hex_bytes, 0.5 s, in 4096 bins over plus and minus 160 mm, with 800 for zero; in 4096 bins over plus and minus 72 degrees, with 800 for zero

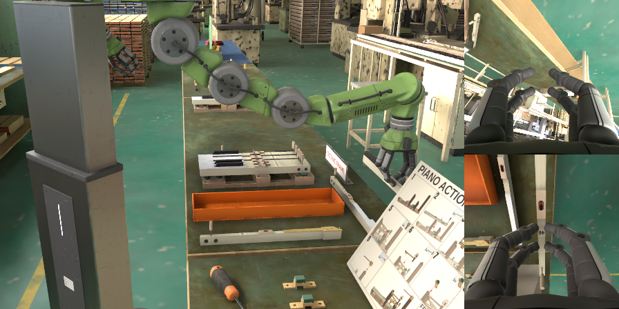R 453 507 1208, 0 100 -1, 99 0 11, 6, tips 19 -11 146, 18 11 146, -18 11 146, -18 -11 145. L -410 323 1908, 52 82 26, -73 26 63, 21, tips 18 18 146, 18 -19 147, -18 -19 146, -18 19 146. Base. Camera 634, 0 34 94, 100 0 0

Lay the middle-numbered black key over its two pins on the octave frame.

D234937447E7800549FFF800800800800800800800800800800800800800806802800800800D4E800800800800800800800800800800800800800800800
